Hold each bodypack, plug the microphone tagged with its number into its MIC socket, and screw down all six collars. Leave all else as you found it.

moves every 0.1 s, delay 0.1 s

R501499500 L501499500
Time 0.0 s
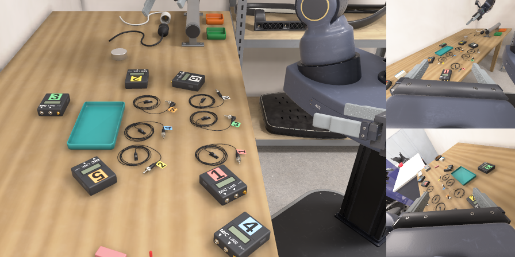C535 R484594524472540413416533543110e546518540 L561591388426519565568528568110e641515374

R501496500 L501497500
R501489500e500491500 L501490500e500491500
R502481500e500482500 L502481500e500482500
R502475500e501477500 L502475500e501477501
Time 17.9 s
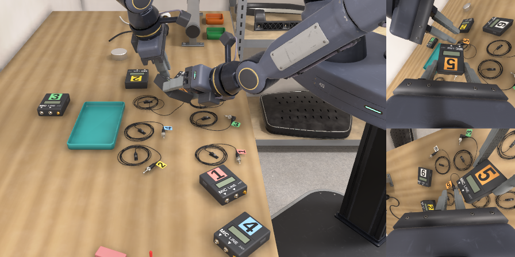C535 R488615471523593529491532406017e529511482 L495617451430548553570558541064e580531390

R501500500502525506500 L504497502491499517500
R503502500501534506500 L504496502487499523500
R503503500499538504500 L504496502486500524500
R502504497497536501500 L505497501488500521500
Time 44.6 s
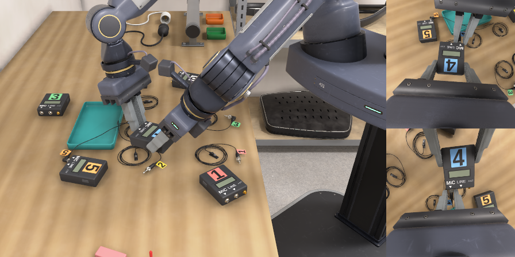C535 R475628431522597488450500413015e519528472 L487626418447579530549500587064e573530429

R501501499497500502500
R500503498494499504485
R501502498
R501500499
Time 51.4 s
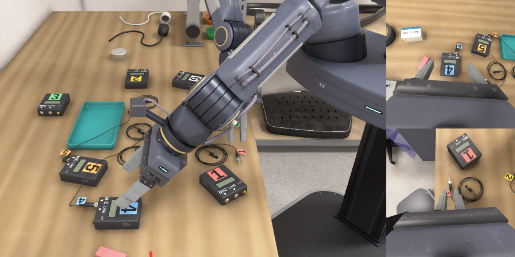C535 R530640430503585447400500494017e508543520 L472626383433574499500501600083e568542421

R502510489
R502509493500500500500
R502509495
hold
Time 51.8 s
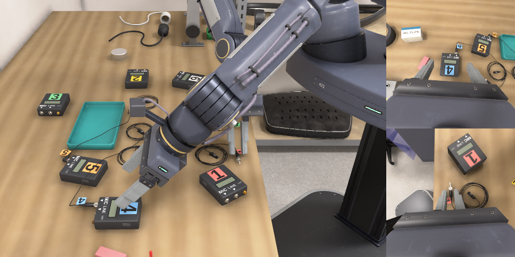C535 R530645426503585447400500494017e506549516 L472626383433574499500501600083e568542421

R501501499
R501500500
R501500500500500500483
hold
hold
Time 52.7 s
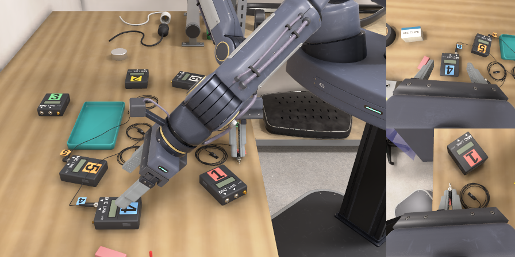C535 R530645426503585447400500494007e506549516 L472626383433574499500501600083e568542421

hold
Le500500497
Le502495488
Le504492481
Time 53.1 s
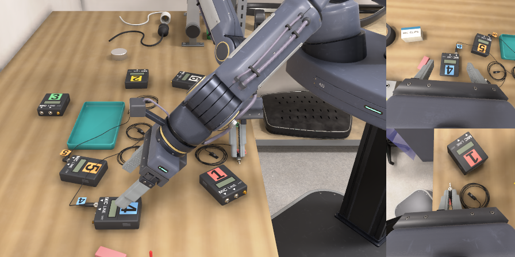C535 R530645426503585447400500494007e506549516 L472626383433574499500501600083e568542420

Le504493479
Le505494479
Le504496481
L502499500e504497482
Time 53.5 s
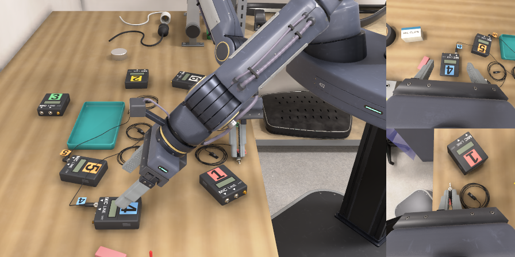C535 R530645426503585447400500494007e506549516 L472626383433574499500501600083e570538410

R502499500 L503499501500503500500e505498479
R502498500 L505499504500508500500e506499477
R501497499 L508500508500517500500
R501495499 L512500512500528500500
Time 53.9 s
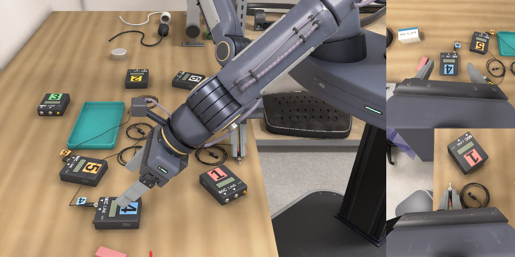C535 R530645426503585447400500494007e506549516 L474626385434574508513501599083e573536400

R501494500 L516500514500534499500
R501493500 L517499515500538499500
R501493500 L519500517501539499500
R501492500 L521501516501539500500
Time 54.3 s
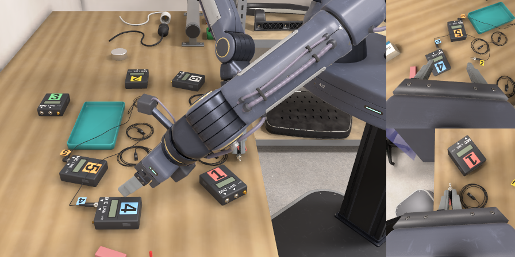C535 R530642426503585447400500494007e507546516 L480626391448575540561501579083e575542390

R502491500 L526501516500539500500
R502490500 L532501516500538500500
R501489501 L538500516500538499500
R501489503 L544501516500539499500
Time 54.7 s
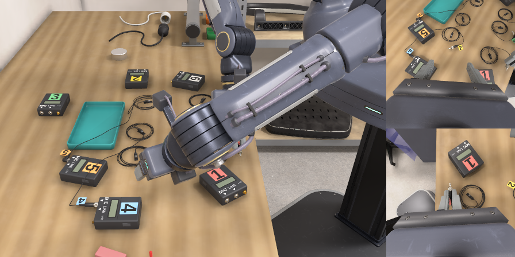C535 R530639426503585447400500494007e508542516 L491627397473576560592501539083e574550387

R501490507 L546500516500538500500
R501492509 L548501516500539500500
R501493511 L546500515499539499500
R500494512 L543501513499538499500
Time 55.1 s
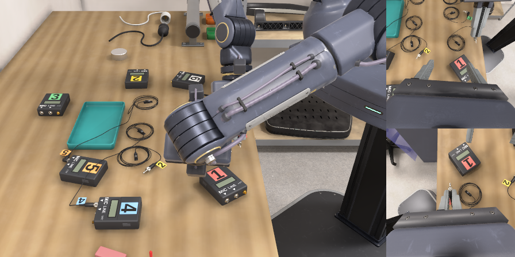C535 R530635430503585447400500494007e511535519 L512628404515576563597501476083e572552390

R500494512 L537500511500538500500
R501494512 L530500508500539500500
R501494512 L524501506499539500500
R500493512 L520501505499539500500
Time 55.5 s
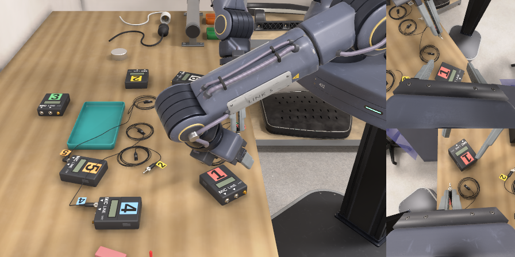C535 R530632434503585447400500494007e513531521 L524628407543577548574501432083e570553395

R501493511 L517501504499538500500
R501494511 L516501504499539500500e494497534
R501495510 L512501503500539501500
R501495509 L504500501500538501500
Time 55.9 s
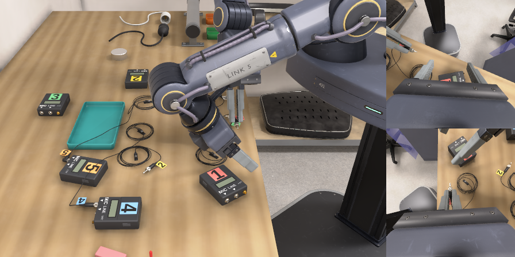C535 R529630440503585447400500494007e518523524 L531629409562578512518501402083e566552411

R501495508 L496501500500539501500
R501496508 L487501500500538501500
R501496507 L481501500500539501500
R501497506 L479501500500538501500
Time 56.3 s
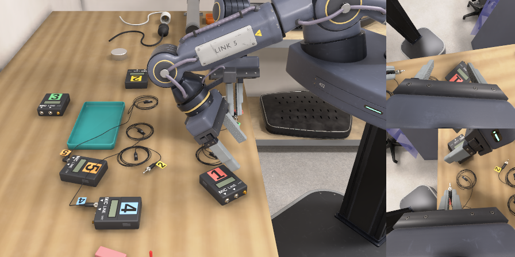C535 R529628443503585447400500494007e522519525 L526629409558578477462501408083e565554423

R501497505 L478501501500538501500
R502497505 L478501501500538501500
R502498504 L483506500500531501500
R502499503 L494514496500517501500
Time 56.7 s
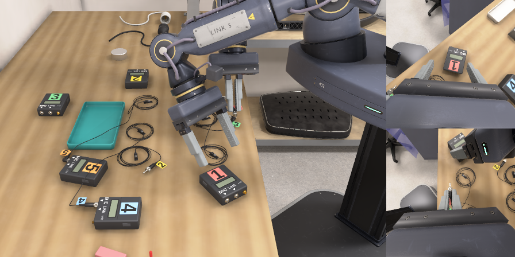C535 R529627446503585447400500494007e523518528 L516631409538579451420500439083e566552433

L501517494500507500500
R501499500
hold
L501499501
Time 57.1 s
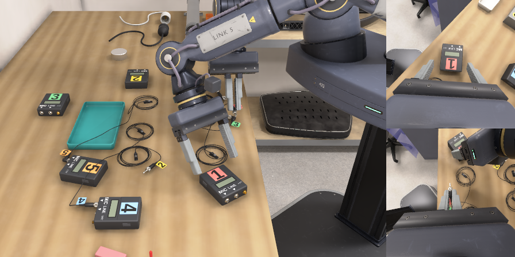C535 R529627446503585447400500494007e523518529 L516635408535578449417500445083e566553433

hold
hold
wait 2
L503505497500501501500
L504510494
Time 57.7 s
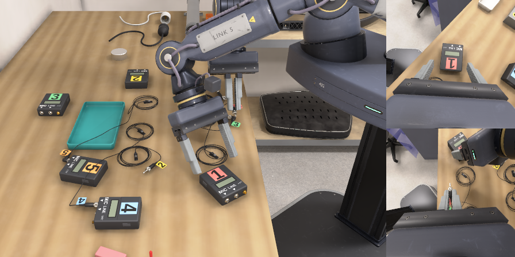C535 R529627446503585447400500494007e523518529 L516636408534579449417500445083e566553433

L505513493
L504513495
L503513497
L503511498
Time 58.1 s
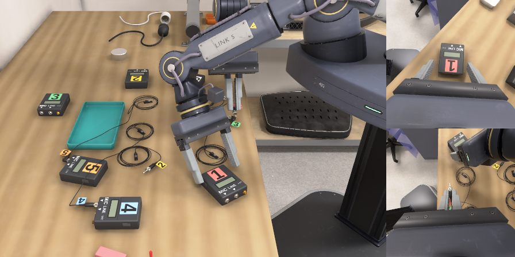C535 R529627446503585447400500494007e523518529 L517641406534579448416500445083e565556432

L502507498
hold
hold
L502499500500501500460
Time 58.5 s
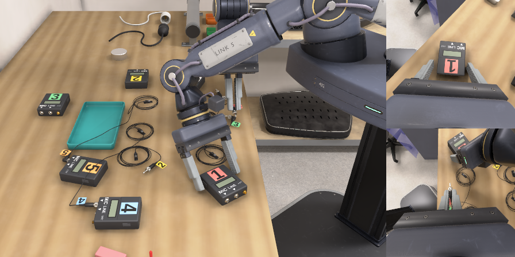C535 R529627446503585447400500494007e523518529 L518644405534579448416500445083e565557432

L502499500501501500460
L501499500501500501460
L501499500
hold
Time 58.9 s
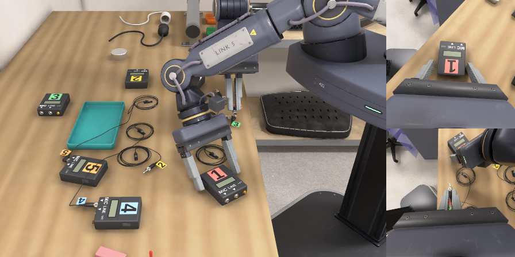C535 R529627446503585447400500494007e523518529 L518644405533579449416500446083e565556432

L501499500499500500460
L502499500499500500490
L501499500500500500490
L501499500500500500490
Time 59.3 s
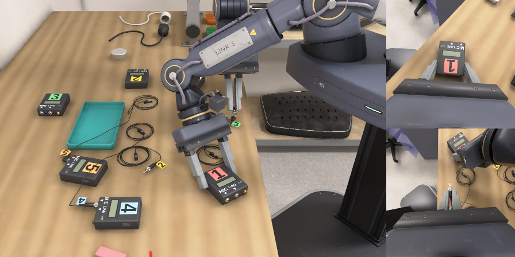C535 R529627446503585447400500494007e523518529 L518644405533579448416499446064e565556432

hold
hold
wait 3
R501499499500499500500 L502488500
R499499498500497500500 L503478500500498500500
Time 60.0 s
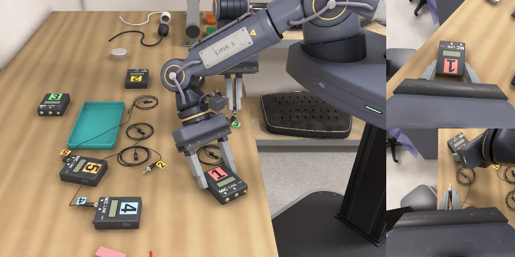C535 R529627446503585447400500494007e523518529 L518644405533579448416500446064e565556432

R498500498500496500500 L507473502500488500500
R497500498500495500500 L513475503500476500500
R495499497500493501500 L516483504500469500500
R494499496500491500500 L519491506500464499500
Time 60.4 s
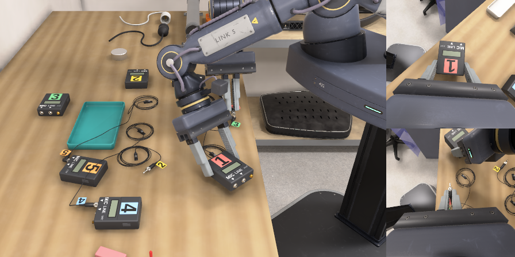C535 R527627445507585448401500487007e520526535 L521634406544579458432499427064e565552428

R493499495500490500500 L519496507500463499500
R492499495500489500500 L517497507500463500500
R492498495500488500500 L515496507500462500500
R492498495499488500500 L511496506500463500500
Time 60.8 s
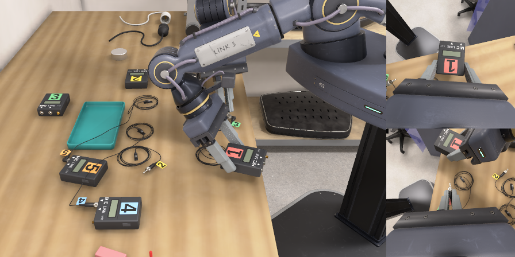C535 R523627443516585449404500471007e517538540 L528632409560579487480499402064e565554419

R491498494499487500500 L506496506500462500500
R490499494500487500500 L502496506501462500500
R490499495501487501500 L500496506501463500500
R491499495500487501500 L499495505500462500500
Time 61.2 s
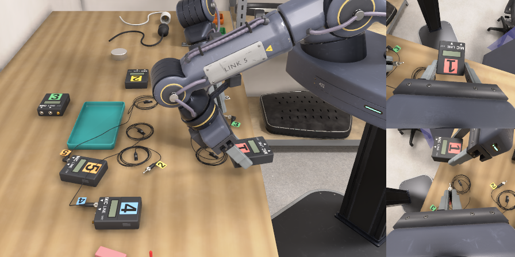C535 R519626441525584453411500454007e514547540 L529631412557579521535500406064e567550408

R491498495500487500500 L499495505500462500500e509479481
R490498495500487500500 L500496505500462500500e511475482
R491499495500488501500 L502496505500463500500
R491499495500488501500 L503495504500464500500
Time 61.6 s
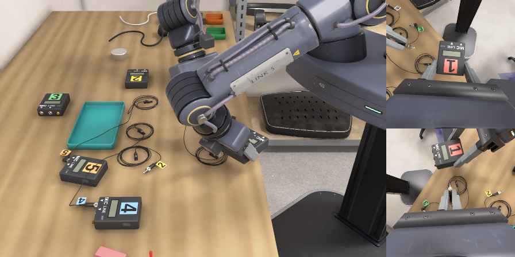C535 R514626439534585459422500437007e510553536 L529630414537579549580500440064e573539399

R490498495500487500500 L503495503500464500500
R490499495500487500500 L503496502500463500500
R491499495500488501500 L503496501500463500500
R492499496500489501500 L503496500500463500500
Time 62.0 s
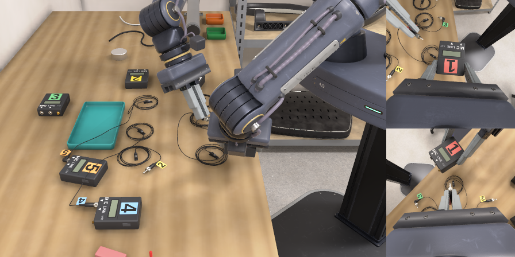C535 R509626437541584466436500423007e507558529 L529628416505579561600500492064e582525394

R493498497500490500500 L502496500500463500500
R495499496500491500500 L503496499500464500500e520477496
R499499495500493500500 L503495498500463501500e520479495
R504499494501496501500 L503495498500464501500e520483492
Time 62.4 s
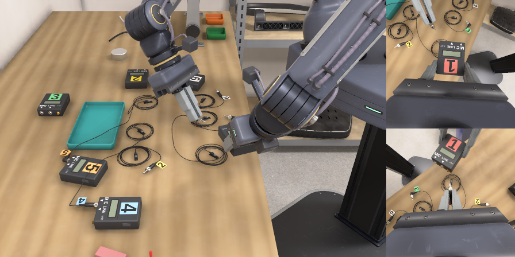C535 R506625435545584471446500416007e506559525 L530627416476579556592499540064e589517392

R507499495501498501500 L504496497500466500500
R508499495500499500500 L503497496500468500500
R507499496 L499498499500476500500
R506499497 L494498504500486500500e505507485
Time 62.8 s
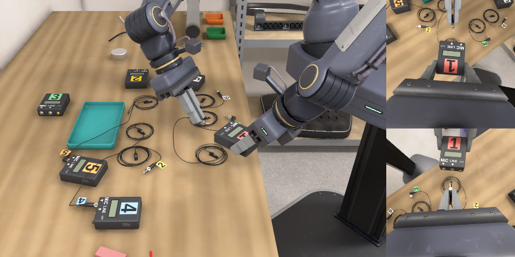C535 R508625433546585474450500413007e505560521 L531626414449579534556500583064e599512383

R504499498 L493499506501494500500
L496499504
L499498501500500501500
hold
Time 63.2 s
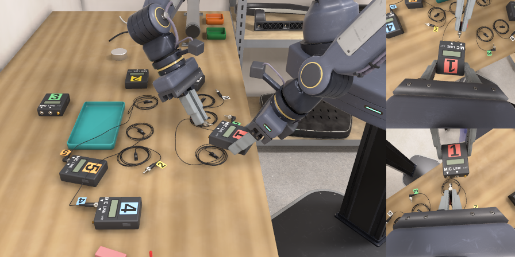C535 R509625432546585473450500413007e505560521 L528626416447579530549499587064e598513382

hold
hold
hold
R503499501501499502500 L501500501
R504498501502499504500 L500500501
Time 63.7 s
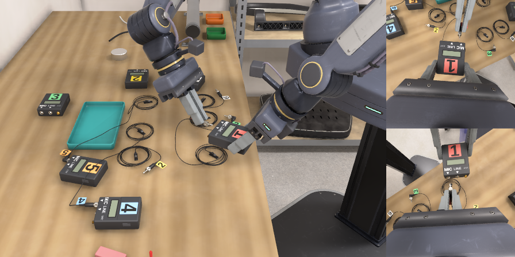C535 R510625432546585474450500413007e505559521 L528626416447579530549500587064e598513383

R504498500502499504500 L500499501
R504498499501499503500 L500499501
R504499499 L499499502
R504499499 L498499502
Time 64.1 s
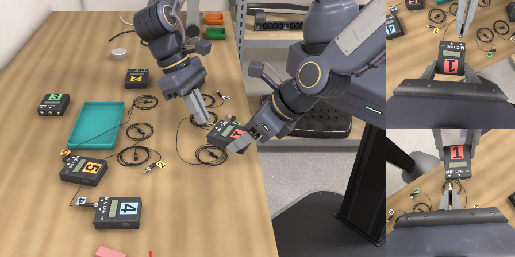C535 R511625432542588476452500413007e505557521 L527626417447579530549500587064e598514383

R504499498 L498499502
R504499498 L499499502
R504499499 L499499501
hold
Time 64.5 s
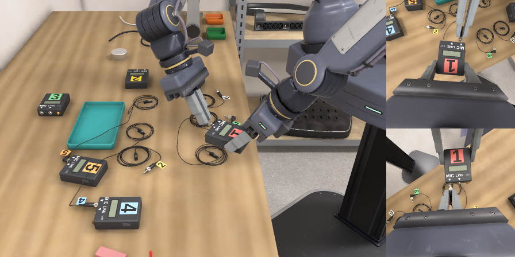C535 R512625432542588476452500413007e505556520 L526626417447579530549500587064e597514383

R503499499
R503499499500500499500
hold
R505499498 L498499502
R507499497 L496499503
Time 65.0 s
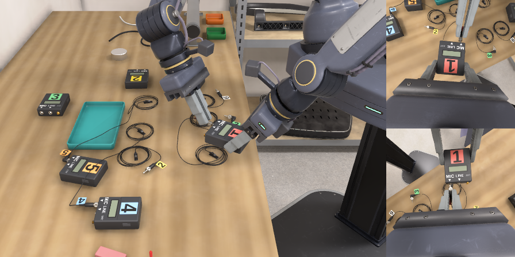C535 R512625432542588477451500413007e505556520 L526626417447579530549500587064e597514384

R508499496 L495499503
R509498496 L495498504
R509498496 L494498504
R509498496 L495498504
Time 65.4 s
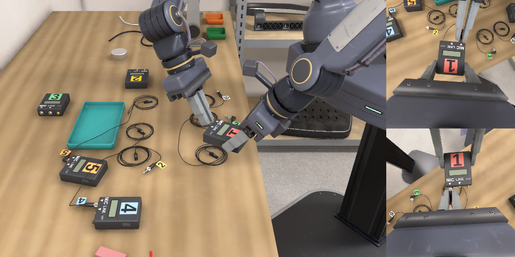C535 R513625431541588477451500413007e505556520 L525626418447579530550500587064e596514385

hold
hold
hold
R505498497 L498498502
R503498499 L500498500
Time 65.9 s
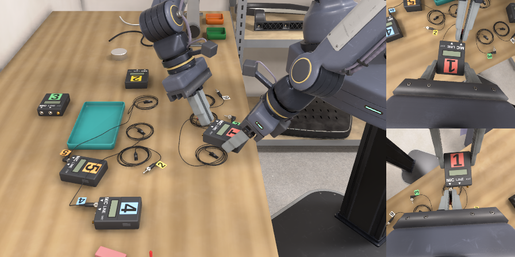C535 R513625431541588477451500413007e505556520 L525626418447579530550500587064e596513385

R502499500 L501499500
R501499501500500499510 L502499500
R501499501500500500508 L502499499
L502499499
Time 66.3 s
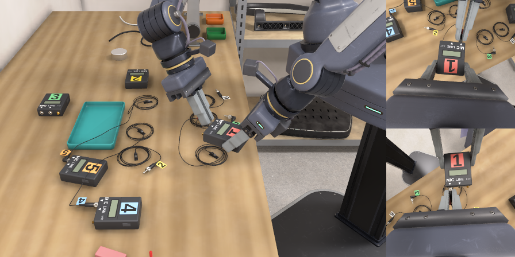C535 R513625431542588477451500413007e505556520 L525626418447579530549500587064e597514384

hold
hold
hold
R501500499501500501500
R501502499503500506500
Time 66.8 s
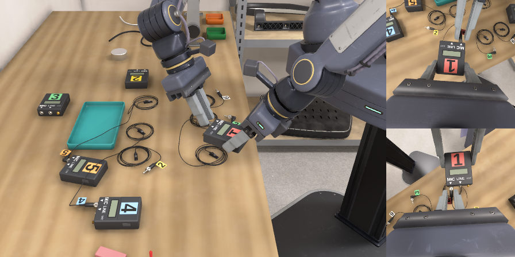C535 R513625432542588476451500413015e505556520 L525626417447579530549500587064e597514384

R502504500506500512500 L501499501
R503505500509501515500
R502504500509501514500
R501502500505501509500
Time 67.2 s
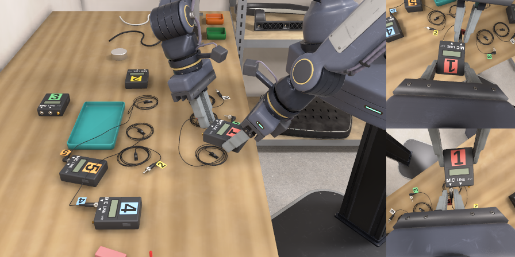C535 R513627431526595486451500413015e506548514 L525626418447579530549500587064e597514384

hold
hold
hold
hold
